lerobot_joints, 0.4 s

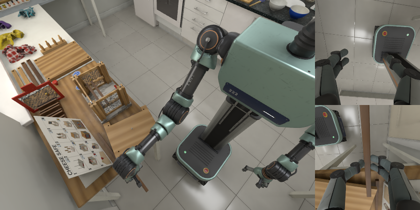R joints 34 -3 60 -3 -95 6, 588 -209 872, -1 0 -100, 100 -8 -1, 11, tips 0 -15 145, 12 14 146, -12 13 146. L joints -48 12 108 9 -59 94, 112 290 711, 0 0 -100, 0 -100 0, 90, tips 0 54 145, 12 -53 147, -12 -53 147. Torso joints 813. Base. Camera 566 -41 1734, -36 -36 -86, -69 72 -2
{"right_j1.pos": 33.9, "right_j2.pos": -3.2, "right_j3.pos": 60.4, "right_j4.pos": -2.6, "right_j5.pos": -95.0, "right_j6.pos": 6.4, "right_grip.pos": 9, "right_thumb_x.pos": 0.0, "right_thumb_y.pos": -14.5, "right_thumb_z.pos": 145.0, "right_index_x.pos": 11.5, "right_index_y.pos": 13.6, "right_index_z.pos": 146.1, "right_middle_x.pos": -11.5, "right_middle_y.pos": 13.3, "right_middle_z.pos": 146.2, "left_j1.pos": -48.5, "left_j2.pos": 11.8, "left_j3.pos": 108.0, "left_j4.pos": 8.9, "left_j5.pos": -59.2, "left_j6.pos": 94.4, "left_grip.pos": 71, "left_thumb_x.pos": 0.0, "left_thumb_y.pos": 54.2, "left_thumb_z.pos": 145.3, "left_index_x.pos": 11.5, "left_index_y.pos": -53.0, "left_index_z.pos": 147.0, "left_middle_x.pos": -11.5, "left_middle_y.pos": -53.0, "left_middle_z.pos": 147.0, "t1.pos": 813.1, "forward.pos": 0.0, "left.pos": 0.0, "turn_left.pos": 0.0}

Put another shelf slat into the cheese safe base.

{"right_j1.pos": 35.8, "right_j2.pos": 5.8, "right_j3.pos": 65.3, "right_j4.pos": 6.2, "right_j5.pos": -98.7, "right_j6.pos": 6.1, "right_grip.pos": 0, "right_thumb_x.pos": 0.0, "right_thumb_y.pos": -6.5, "right_thumb_z.pos": 141.9, "right_index_x.pos": 11.5, "right_index_y.pos": 7.1, "right_index_z.pos": 143.9, "right_middle_x.pos": -11.5, "right_middle_y.pos": 6.8, "right_middle_z.pos": 143.9, "left_j1.pos": -48.5, "left_j2.pos": 11.8, "left_j3.pos": 108.0, "left_j4.pos": 9.0, "left_j5.pos": -59.1, "left_j6.pos": 94.4, "left_grip.pos": 71, "left_thumb_x.pos": 0.0, "left_thumb_y.pos": 54.1, "left_thumb_z.pos": 146.1, "left_index_x.pos": 11.5, "left_index_y.pos": -53.3, "left_index_z.pos": 146.9, "left_middle_x.pos": -11.5, "left_middle_y.pos": -53.3, "left_middle_z.pos": 146.9, "t1.pos": 813.2, "forward.pos": 0.0, "left.pos": 0.0, "turn_left.pos": 0.0}
